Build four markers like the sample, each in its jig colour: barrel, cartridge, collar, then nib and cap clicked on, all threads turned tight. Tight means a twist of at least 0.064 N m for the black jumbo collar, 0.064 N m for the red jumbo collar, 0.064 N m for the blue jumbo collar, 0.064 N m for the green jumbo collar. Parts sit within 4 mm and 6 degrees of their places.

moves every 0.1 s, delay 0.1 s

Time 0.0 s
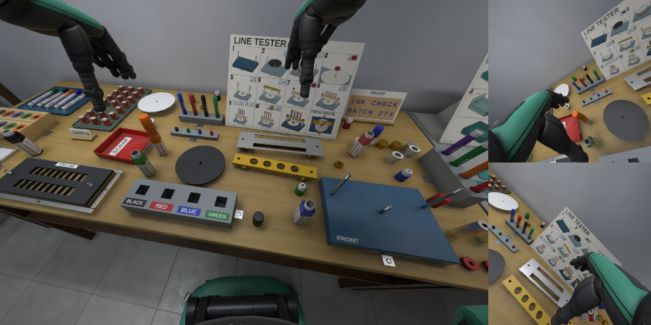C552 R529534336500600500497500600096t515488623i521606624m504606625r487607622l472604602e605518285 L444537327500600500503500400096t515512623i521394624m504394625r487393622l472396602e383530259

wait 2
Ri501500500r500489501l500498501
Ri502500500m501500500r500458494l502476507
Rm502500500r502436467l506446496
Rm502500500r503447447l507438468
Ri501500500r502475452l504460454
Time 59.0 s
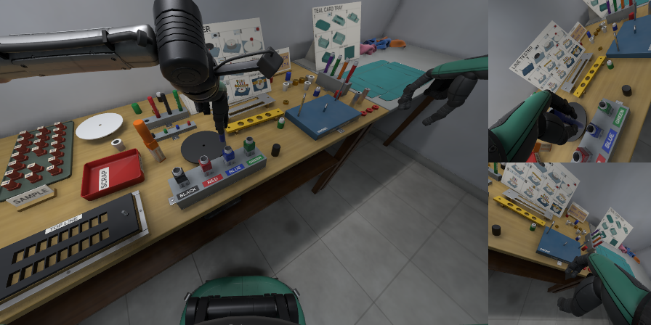C551 R606555338500600500477500597047t515516625i524577625m506578625r491541566l479539560e632529236 L491564330500600500504500400007t516465624i524443625m506442625r490457555l478459551e407518285

L503502497
hold
L501500500500500501500
L500500500
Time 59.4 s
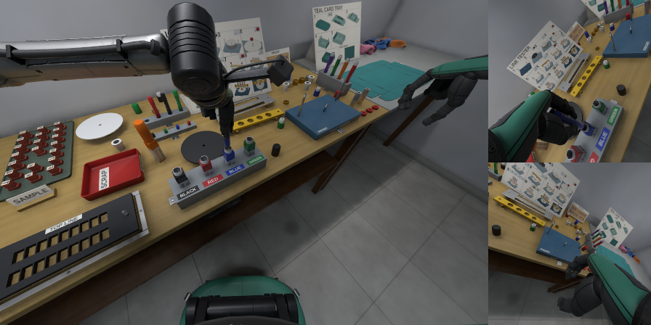C551 R606555338500600500477500597047t515516625i524577625m506578625r491541566l479539560e632529236 L493565329500600500504500400007t516465624i524443625m506442625r490457555l478459551e409519286

hold
Li498507498m500506498
hold
hold
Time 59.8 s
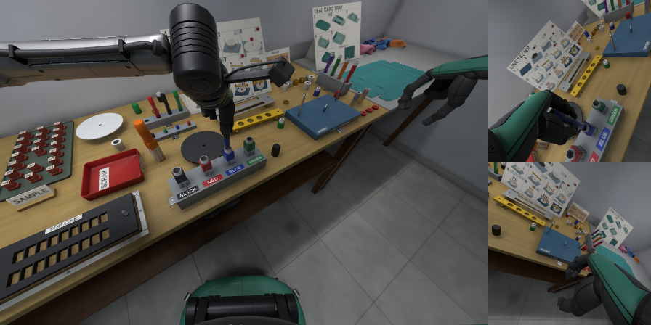C551 R606555338500600500477500597047t515516625i524577625m506578625r491541566l479539560e632529236 L493565329500600500504500400007t516465624i524443626m506442625r490457555l478459551e409519286

L500502499500500499500
L500504499500500498500
L499504499
L499504499e498500499
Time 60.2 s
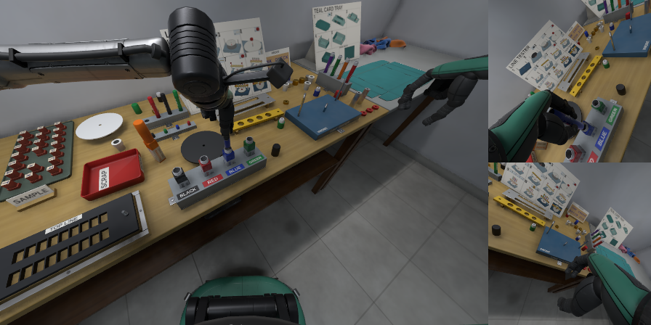C551 R606555338500600500477500597047t515516625i524577625m506578625r491541566l479539560e632529236 L493566328501600500504500400008t516465624i524443626m506442626r490457555l478459551e409519286

L500504499e498498499
L500503500
L500503500
L500504500
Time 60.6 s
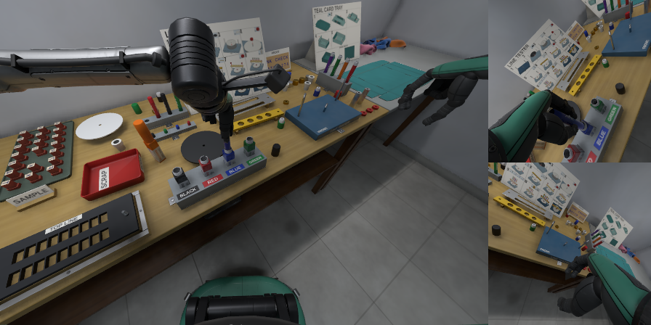C551 R606555338500600500477500597047t515516625i524577625m506578625r491541566l479539560e632529236 L493568328501600500504500400008t516465624i524443626m506442626r490457555l478459551e408519285

L500504500
L500504500
L500504500
L500505500
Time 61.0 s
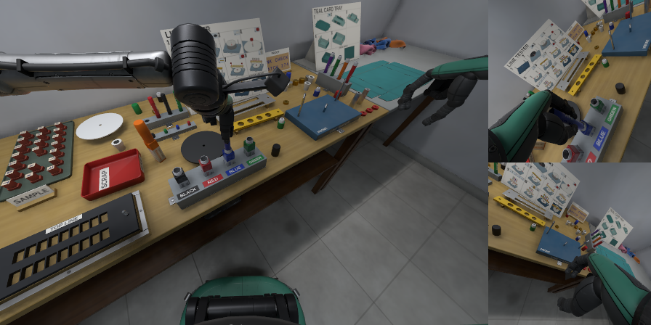C551 R606555338500600500477500597047t515516625i524577625m506578625r491541566l479539560e632529236 L493569329501600500504500400007t516464624i524443626m506442626r490457555l478459551e408520286

hold
L499503499
hold
hold
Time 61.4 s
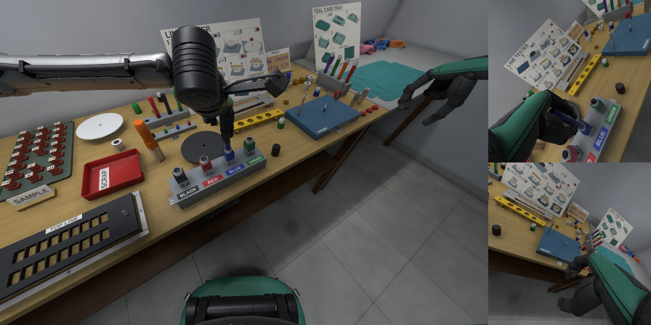C551 R606555338500600500477500597047t515516625i524577625m506578625r491541566l479539560e632529236 L493569329501600500504500400007t516464624i524443626m506442625r490457555l478459551e408520286

Lt501490497i499506498m500505498
Lt500497499i499502499m500502499
Lt500501500i500499500m500499500
Lt500501500i500498500m500498500
Lt500501500i500498500m500498500
